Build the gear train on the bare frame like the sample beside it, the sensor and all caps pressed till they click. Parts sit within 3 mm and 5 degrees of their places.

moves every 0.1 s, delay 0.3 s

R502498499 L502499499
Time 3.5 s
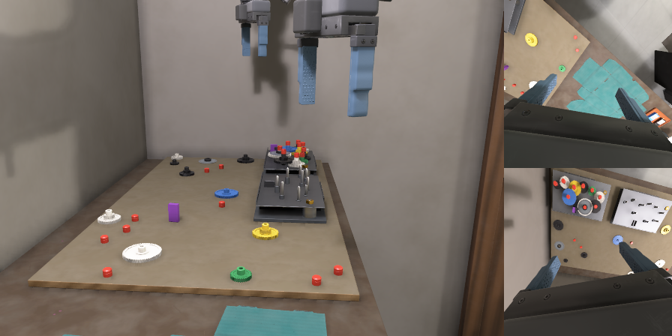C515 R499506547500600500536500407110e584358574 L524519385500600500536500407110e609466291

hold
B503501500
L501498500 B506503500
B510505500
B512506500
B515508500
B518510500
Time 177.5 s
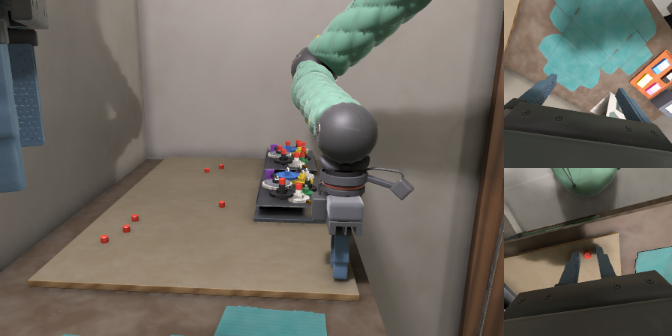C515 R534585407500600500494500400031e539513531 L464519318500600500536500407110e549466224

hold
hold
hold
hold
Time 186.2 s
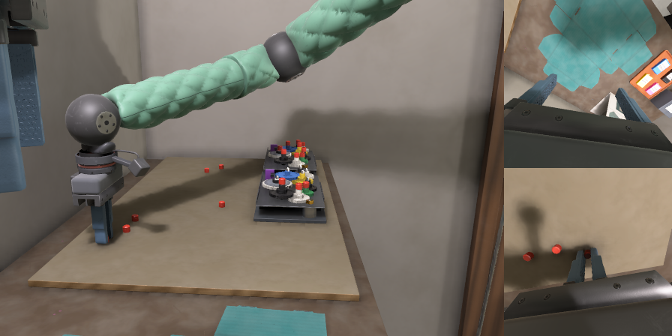C515 R432585435500600500494500400013e520505523 L464519318500600500536500407110e549466224

R505482502
R515473509
R528469516
R539472521
R545479525e519465531
R546486526
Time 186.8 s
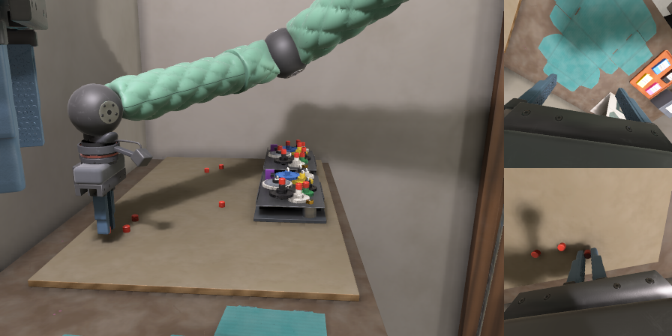C515 R436578437500600500493500400013e523498530 L464519318500600500536500407110e549466224

R548489527
R549492527
R548494527
R547495527
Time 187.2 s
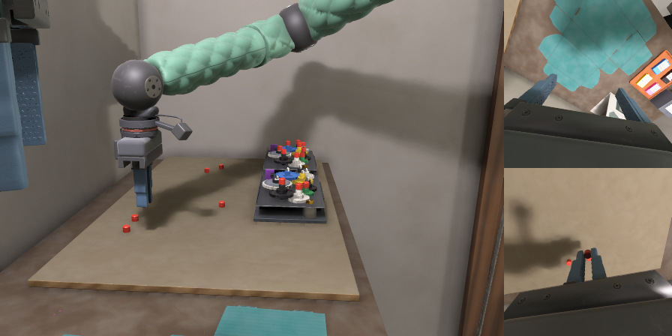C515 R454570447499600500494500400013e533480544 L464519318500600500536500407110e549466224

R549495528
R548495527
R549495527
R548495527
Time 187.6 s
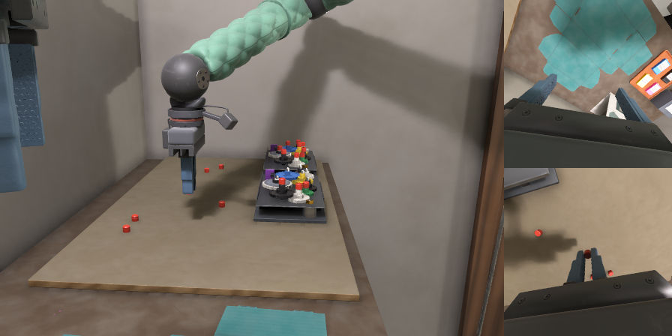C515 R473569459499600500494500400013e541458554 L464519318500600500536500407110e549466224

R547495527
R546495527
R542495524
R536496519
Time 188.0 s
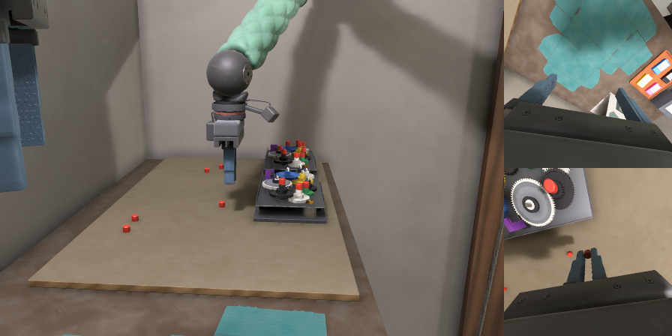C515 R492567470500600500494500400013e547433556 L464519318500600500536500407110e549466224

R529497515
R520498510
R512498506
R507498503
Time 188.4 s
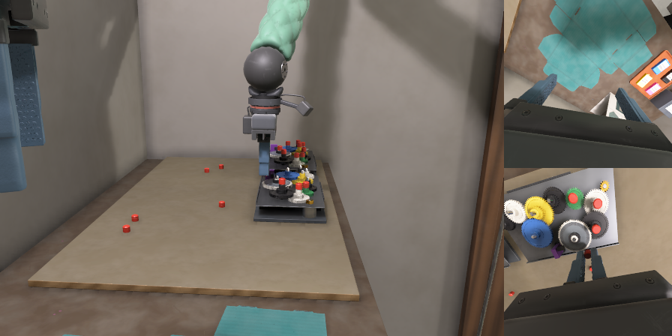C515 R508566480500600500494500400013e549416555 L464519318500600500536500407110e549466224

hold
hold
hold
R501500500
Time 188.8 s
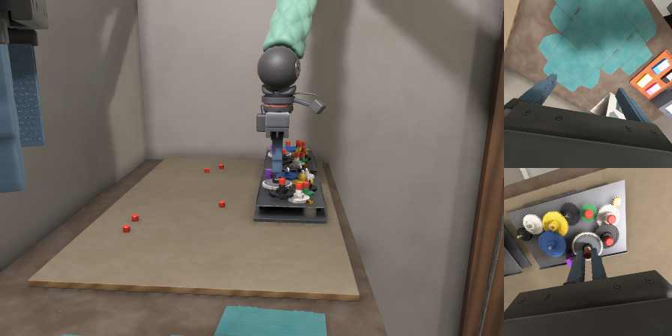C515 R512566483500600500493500400013e550413555 L464519318500600500536500407110e549466224

R501501500
R501503500
R502505499
R502505499
R501503499
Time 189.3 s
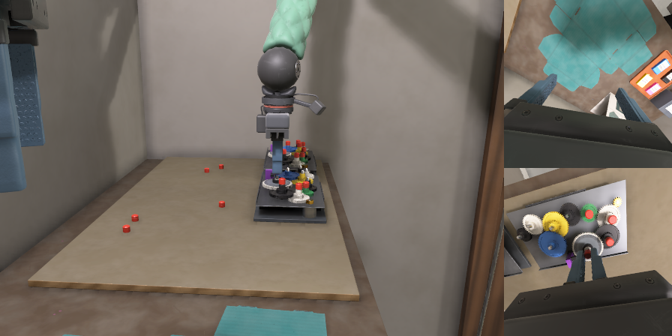C515 R512567483500600500494500400013e550414555 L464519318500600500536500407110e549466224

R501502500
R502501500
hold
R502501499
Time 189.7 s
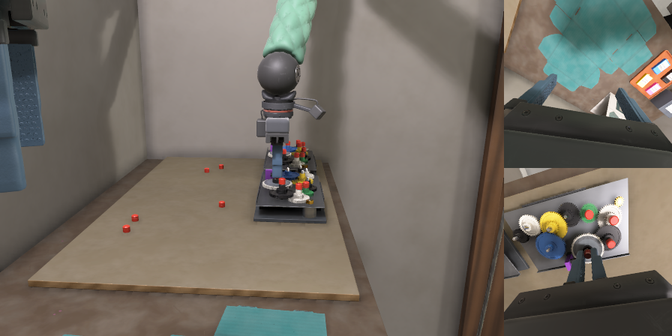C515 R512569483500600500494500400013e549417555 L464519318500600500536500407110e549466224

hold
hold
R501501499500500500510
R501501499500500500508
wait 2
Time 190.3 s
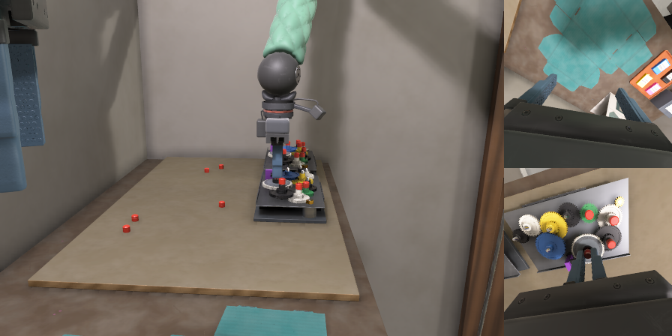C515 R512569483500600500494500400013e549417555 L464519318500600500536500407110e549466224

R501493499
R499486498
R487485493
R469492485
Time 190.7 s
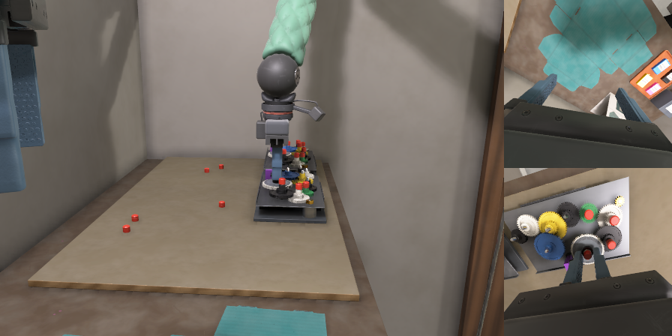C515 R512569482500600500494500400021e549417555 L464519318500600500536499407110e549466224

R455501479
R450506476
R449507476
R448506475
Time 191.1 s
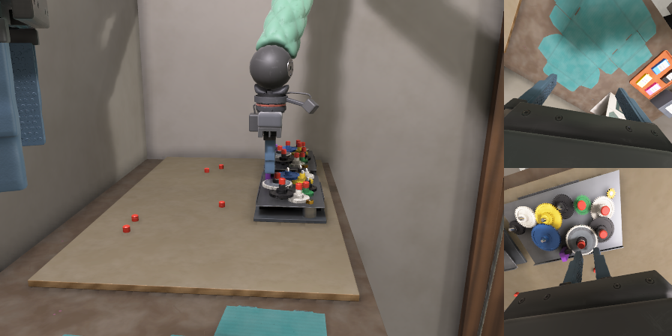C515 R503565478500600500494500400021e548424556 L464519318500600500536500407110e549466224

R450506476500500501510
R449505475
R449506475
R449506475e479569477
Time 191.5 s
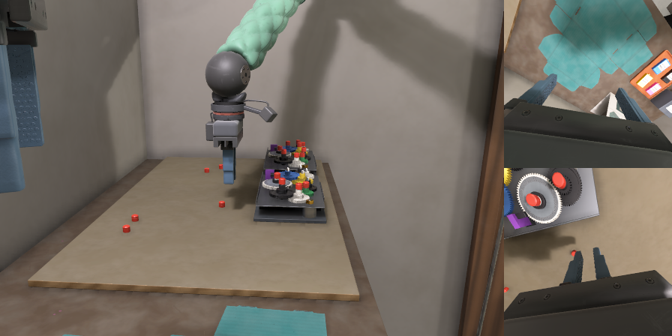C515 R482569468501600500494500400021e544449555 L464519318500600500536499407110e549466224

R449506476e476564472
R449506475e474560468
R454506478e474551467
R461504481
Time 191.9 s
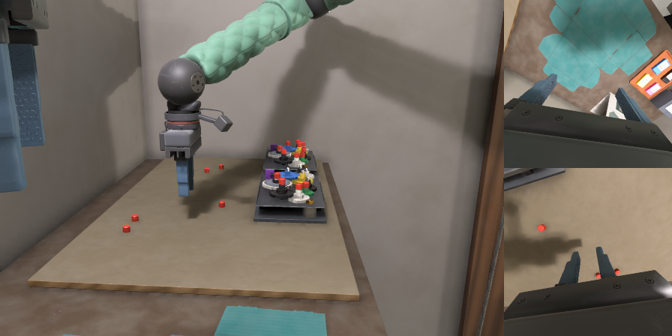C515 R458572457500600500494500400031e536475547 L464519318500600500536500407110e549466224

R471502486
R482501491
R491500496
R497499498
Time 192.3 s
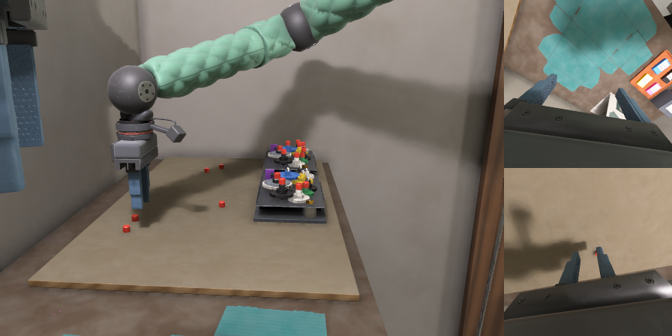C515 R442575449500600500494500400031e528491537 L464519318500600500536499407110e549466224

hold
hold
hold
R502506499
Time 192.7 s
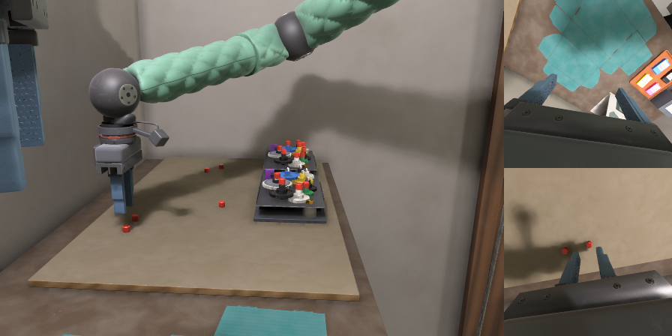C515 R438575447500600500494500400031e527493535 L464519318500600500536500407110e549466224

R503514498
R503519497
R502518498
R501514499
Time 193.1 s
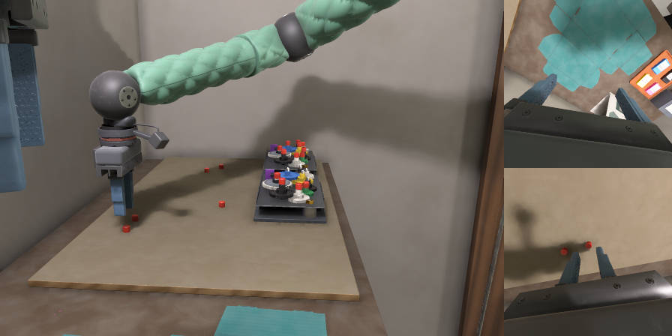C515 R438578447500600500494500400031e527494534 L464519318500600500536500407110e549466224

R501508500
hold
hold
R501498499500500500469
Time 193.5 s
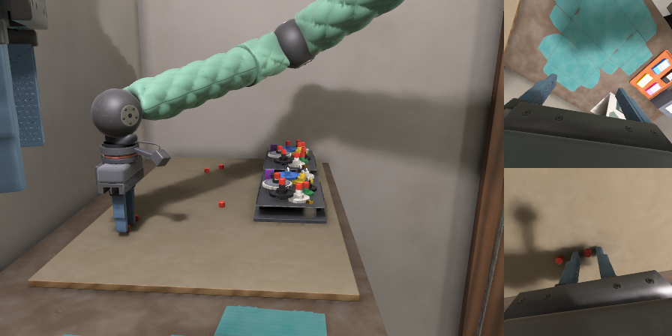C515 R438585447500600500494500400031e527497533 L464519318500600500536500407110e549466224

hold
hold
hold
hold
hold
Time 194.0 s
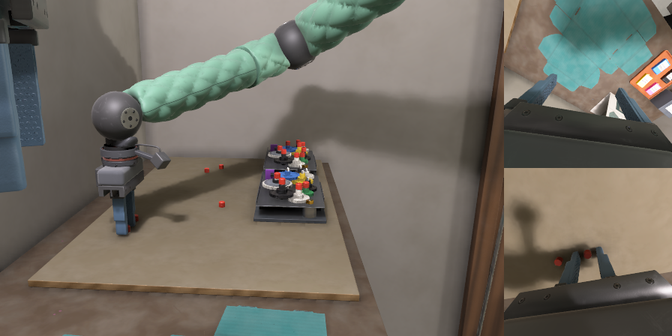C515 R439585447500600500494500400016e527498532 L464519318500600500536500407110e549466224

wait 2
R504490501
R509481503
R522474509
R536472515
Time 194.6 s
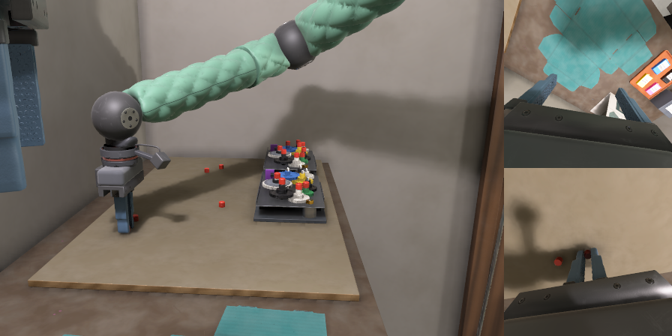C515 R439584447500600500494500400013e527497533 L464519318500600500536500407110e549466224

R546474519
R552478521
R553483521
R553486522
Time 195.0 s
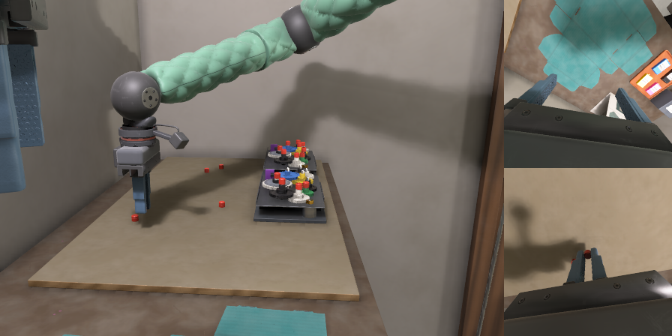C515 R451574452499600500494500400013e533483543 L464519318500600500536500407110e549466224

R554488523
R555488523
R554488522
R554489522
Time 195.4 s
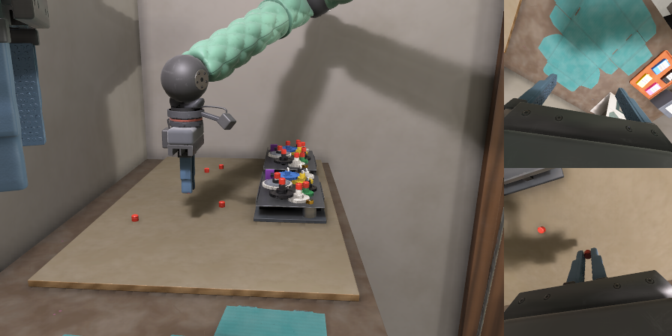C515 R473568462499600500494500400013e542459554 L464519318500600500536500407110e549466224

R554489522
R555490522e510447499
R554491522e510453497
R554493522
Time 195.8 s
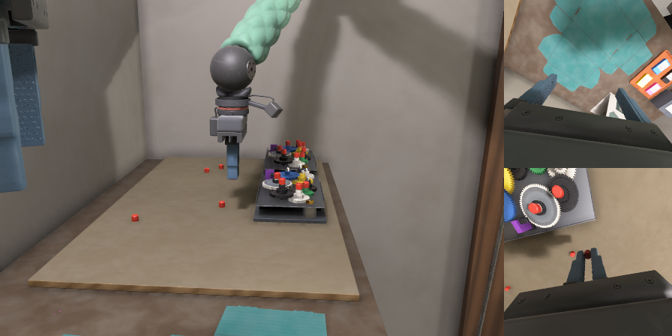C515 R495564471499600500494500400013e546430556 L464519318500600500536500407110e549466224

R552495522
R550500521
R541505516
R530510512
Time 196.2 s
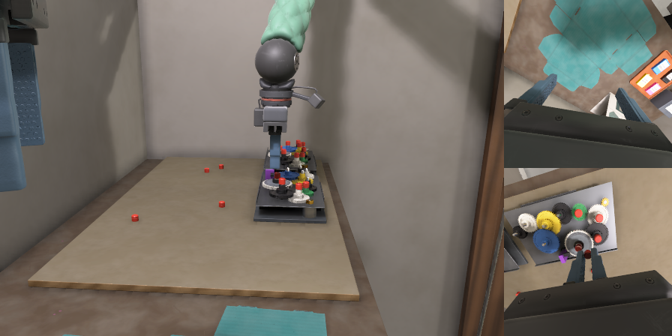C515 R516562481500600500494500400013e551409554 L464519318500600500536500407110e549466224

R518512506
R509511502
R503505500
hold
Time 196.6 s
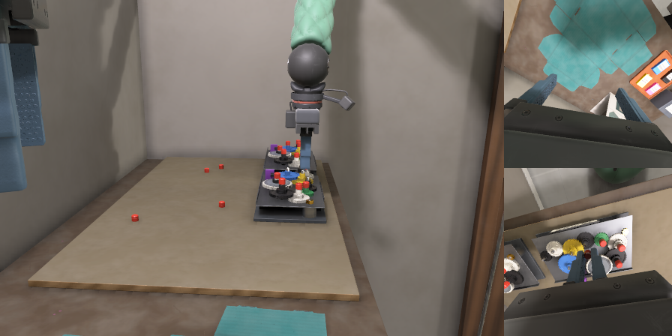C515 R529566486500600500494500400013e552406554 L464519318500600500536500407110e549466224

hold
hold
R502500500
R501502500
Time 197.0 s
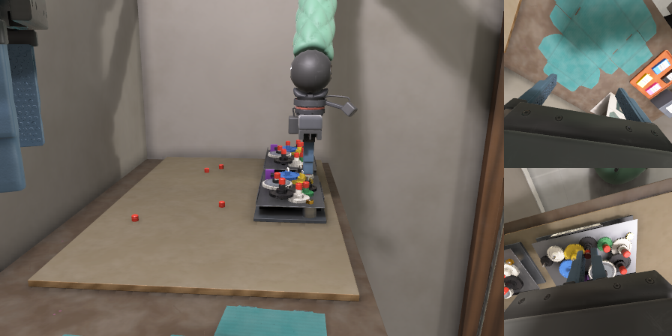C515 R529567486500600500494500400013e552408554 L464519318500600500536500407110e549466224

R501504500
R501505500
R502504499
R502503499
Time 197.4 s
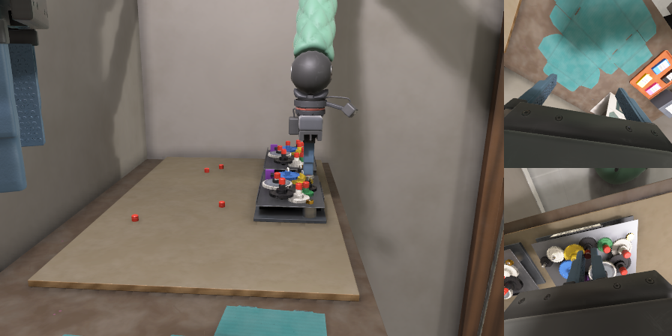C515 R529568486500600500494500400013e552409554 L464519318500600500536500407110e549466224

R502502499
R501502500
hold
hold
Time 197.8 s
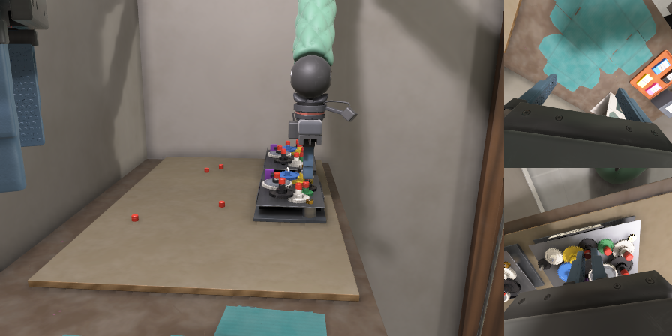C515 R529570486500600500494500400013e551411555 L464519318500600500536500407110e549466224

hold
R502501500500500501510
R502501500500500501508
hold
R501499499
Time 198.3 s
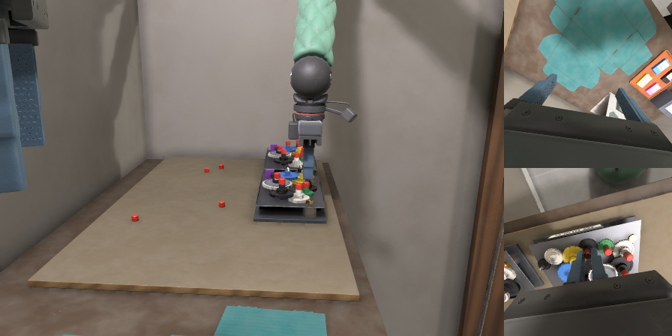C515 R529570486500600500494500400013e551411555 L464519318500600500536500407110e549466224

R500493498
R497486498
R485481495
R467480490
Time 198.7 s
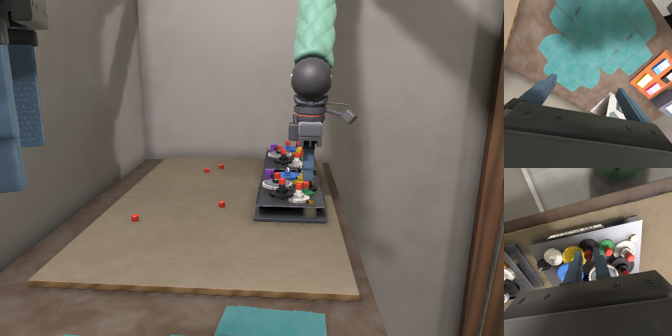C515 R529571486499600500494500400021e551411555 L464519318500600500536499407110e549466224

R452485487
R445492485
R443498485
R444500485500500500500
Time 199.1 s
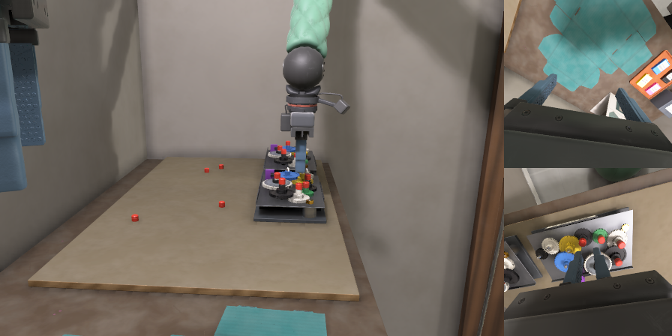C515 R520564484499600500494500400021e551409554 L464519318500600500536500407110e549466224

R445502485500500500510
R446503484
R445503484
R445503484
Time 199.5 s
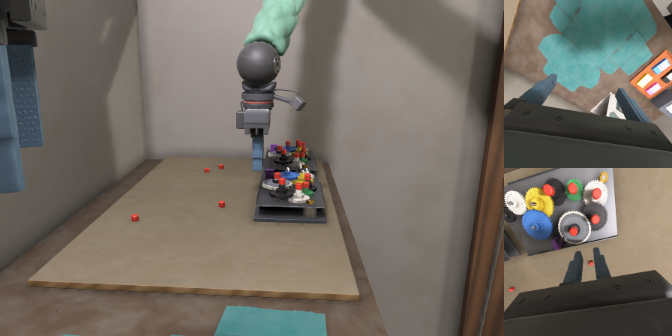C515 R496564477500600500494500400021e547426556 L464519318500600500536499407110e549466224

R444505484
R444506485
R445507485
R445508485
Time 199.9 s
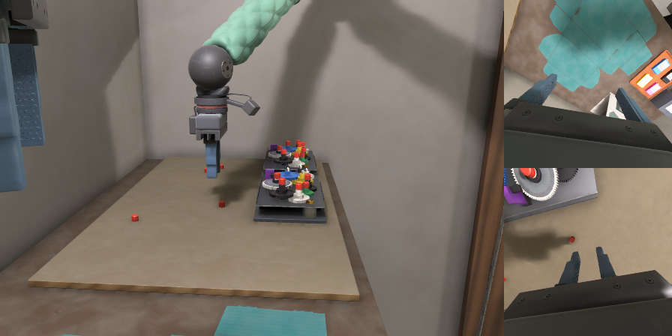C515 R473566471500600499494499400031e543451555 L464519318500600500536500407110e549466224

R452509486e477559473
R460511489
R471511492
R486511495
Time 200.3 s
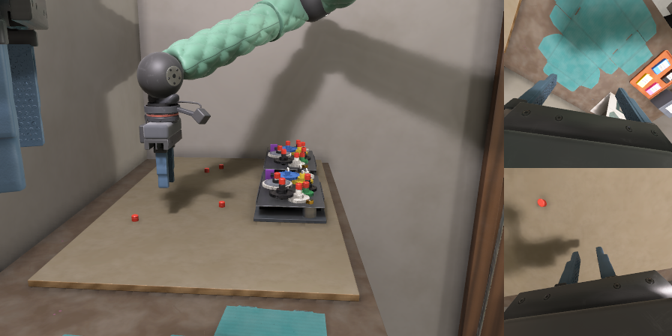C515 R450569464501600499494499400031e536477547 L464519318500600500536499407110e549466224

R495507498
hold
R501499500
hold
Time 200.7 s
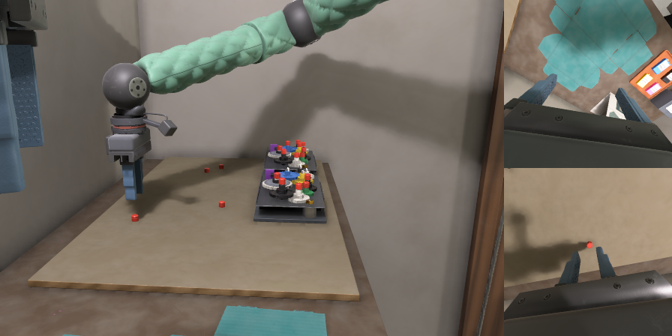C515 R439575461500600500494500400031e532486541 L464519318500600500536500407110e549466224

hold
R501506499
R502514498
R503519498
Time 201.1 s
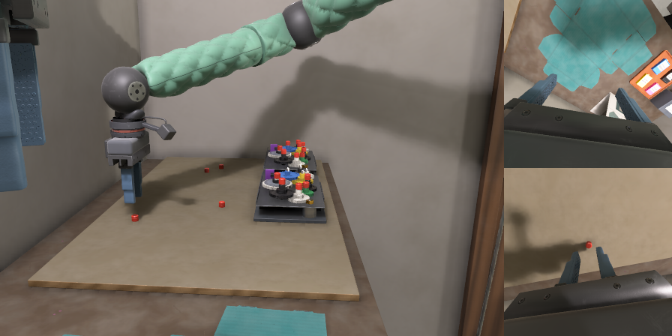C515 R439575461500600500494500400031e532486541 L464519318500600500536500407110e549466224

R502518499
R502514499
R501509499
hold
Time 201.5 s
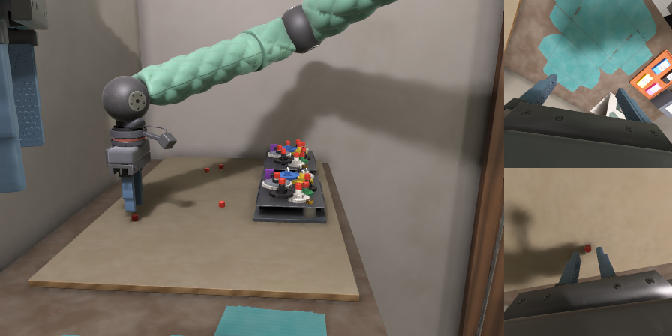C515 R439582461500600500494500400031e532490540 L464519318500600500536500407110e549466224

hold
hold
R501498500500500500469
hold
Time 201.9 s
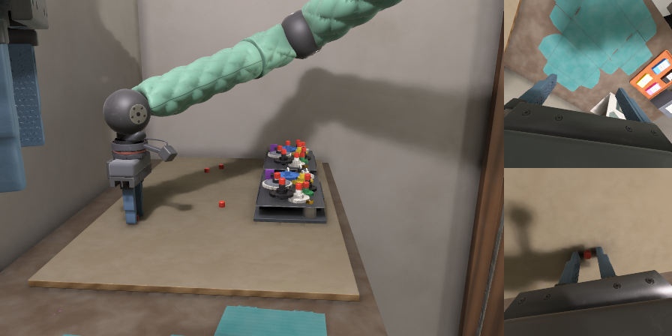C515 R439585461500600500494500400031e532491539 L464519318500600500536500407110e549466224

hold
hold
hold
hold
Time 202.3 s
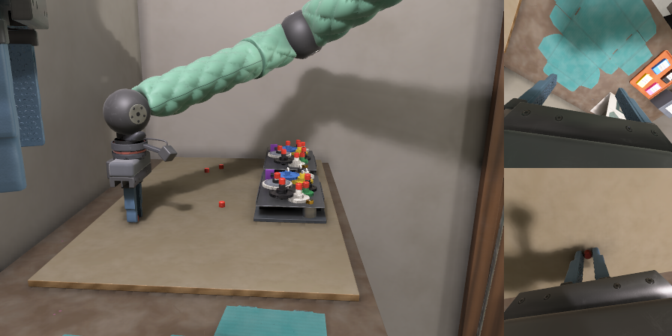C515 R439585461500600500494500400013e532491539 L464519318500600500536500407110e549466224

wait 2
R503490500
R506481501
R517472506
R531468510
R542470515
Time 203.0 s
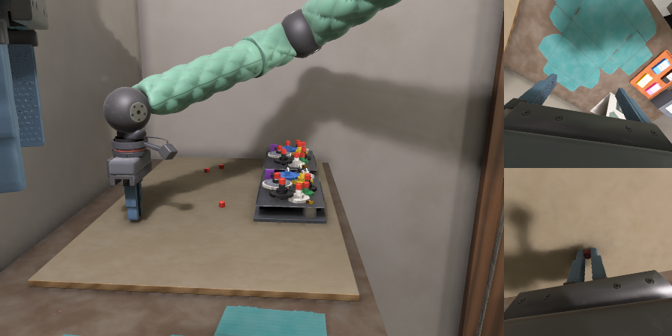C515 R440582461500600500494500400013e532489540 L464519318500600500536500407110e549466224

R549476517500500500500
R551483519
R552486519
R554489519
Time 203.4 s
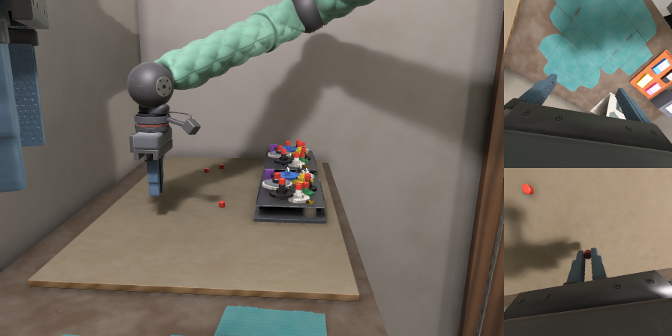C515 R457570468499600500494500400013e539469550 L464519318500600500536500407110e549466224

R554490519
R555491519
R555492520
R554492519e508451498
